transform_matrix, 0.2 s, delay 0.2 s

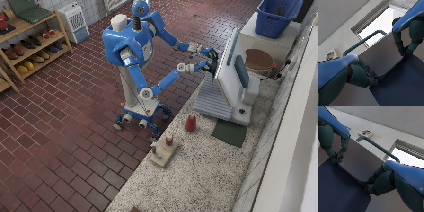R 685 -72 285, 84 24 -48, 46 13 88, 0, tips 16 38 125, 19 48 125, 5 46 125. L 684 63 285, 84 -24 -48, -46 13 -88, 0, tips 16 -39 126, 24 -49 125, 4 -47 125. Base. Camera 782 -1269 1256, -26 58 -77, 92 39 -1
right matrix: -0.277 0.461 0.843 0.685 0.961 0.133 0.242 -0.072 -0.001 0.877 -0.480 0.285; gripper: 0.000; thumb: 0.016 0.038 0.125; index: 0.019 0.048 0.125; middle: 0.005 0.046 0.125
left matrix: -0.275 -0.464 0.842 0.684 -0.962 0.131 -0.241 0.063 0.001 -0.876 -0.482 0.285; gripper: 0.000; thumb: 0.016 -0.039 0.126; index: 0.024 -0.049 0.125; middle: 0.004 -0.047 0.125
base: 0.000 0.000 0.000

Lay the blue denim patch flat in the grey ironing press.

right matrix: -0.277 0.440 0.854 0.755 0.961 0.124 0.248 -0.076 0.003 0.889 -0.457 0.259; thumb: 0.018 0.066 0.113; index: 0.018 0.029 0.116; middle: 0.005 0.039 0.121
left matrix: -0.275 -0.438 0.856 0.754 -0.961 0.127 -0.244 0.060 -0.002 -0.890 -0.456 0.260; thumb: 0.019 -0.070 0.112; index: 0.019 -0.031 0.117; middle: 0.005 -0.038 0.121
